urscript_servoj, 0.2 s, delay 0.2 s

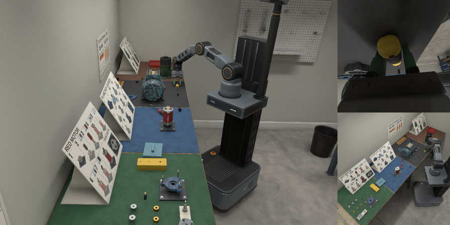R joints 96 66 60 14 74 -152, 49 -533 21, 26 31 -92, -76 65 0, 38. Torso joints 506. Base. Camera 1606 998 840, -62 -64 -45, -73 68 4
servoj([1.6712, 1.1529, 1.0482, 0.2402, 1.2937, -2.6486])
rq_move(151)
set_torso([0.506])
set_base([0.000, 0.000, 0.0000])

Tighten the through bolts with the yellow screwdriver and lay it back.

servoj([1.6713, 1.1471, 1.0505, 0.2400, 1.2972, -2.6478])
rq_move(254)
set_base([0.000, 0.000, -0.0005])
